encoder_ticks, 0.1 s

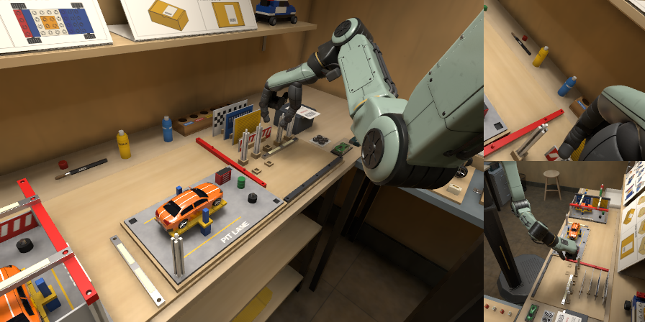R joints 92 18 92 38 -93 -61, 193 -530 964, 6 -1 -100, 92 -39 6, 14, tips 20 33 149, 20 80 150, 8 53 89, -13 48 79. Torso joints 763. Base. Camera 326 148 1292, -6 -82 -57, -100 2 8
3099,2257,3094,2477,986,1349,14,20,33,149,20,80,150,8,53,89,-13,48,79,763,0,0,2048

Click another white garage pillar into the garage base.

3120,2298,3031,2448,1054,1388,14,19,33,149,20,80,150,8,53,89,-13,49,79,763,0,0,2048
